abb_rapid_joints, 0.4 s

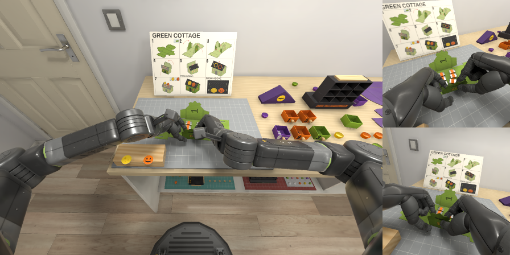R joints 67 39 -81 132 12 -75 109, 446 -17 73, 29 51 -81, 96 -14 25, 0, tips 16 38 124, 17 49 125, 7 45 63, -10 43 56, -22 41 51. L joints 63 42 -67 123 44 -63 83, 445 24 57, -5 -53 -85, -100 10 0, 10, tips 15 -29 124, 15 -64 125, 7 -43 74, -10 -40 66, -22 -39 59. Torso joints 256. Base. Head 0 45. Camera 108 0 492, 65 0 -76, 0 -100 0
T_ROB_R: MoveAbsJ [66.9,39.2,-80.7,131.8,12.4,-74.8,109.3], vmax, fine, tool0;
T_ROB_R: g_MoveTo 0.0;
T_ROB_R: Set_thumb [15.6,37.9,124.0];
T_ROB_R: Set_index [17.0,49.1,124.9];
T_ROB_R: Set_middle [6.6,44.8,63.0];
T_ROB_R: Set_ring [-9.9,42.7,56.0];
T_ROB_R: Set_little [-21.7,41.3,50.9];
T_ROB_L: MoveAbsJ [62.6,42.1,-67.4,122.9,43.6,-63.0,83.1], vmax, fine, tool0;
T_ROB_L: g_MoveTo 9.8;
T_ROB_L: Set_thumb [14.9,-29.0,124.2];
T_ROB_L: Set_index [15.0,-64.5,125.1];
T_ROB_L: Set_middle [6.6,-43.2,74.2];
T_ROB_L: Set_ring [-9.8,-40.4,66.1];
T_ROB_L: Set_little [-21.6,-38.9,59.5];
Set_torso [256.2];
Set_base [0.0,0.0,0.0];
Set_head [0.0,45.1];

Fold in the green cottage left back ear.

T_ROB_R: MoveAbsJ [68.3,38.9,-79.0,129.1,20.2,-73.8,108.0], vmax, fine, tool0;
T_ROB_R: Set_thumb [16.2,49.2,120.1];
T_ROB_R: Set_index [18.6,40.4,121.5];
T_ROB_R: Set_ring [-10.0,43.0,55.9];
T_ROB_R: Set_little [-21.0,40.5,51.6];
T_ROB_L: MoveAbsJ [63.3,45.9,-65.9,121.3,48.4,-60.1,78.6], vmax, fine, tool0;
T_ROB_L: g_MoveTo 9.1;
T_ROB_L: Set_thumb [14.8,-29.1,124.2];
T_ROB_L: Set_index [14.9,-62.8,124.9];
T_ROB_L: Set_middle [6.5,-43.7,74.1];
T_ROB_L: Set_ring [-9.8,-40.4,66.2];
T_ROB_L: Set_little [-21.4,-38.8,59.4];
Set_base [0.0,0.1,0.0];
Set_head [0.1,45.1];
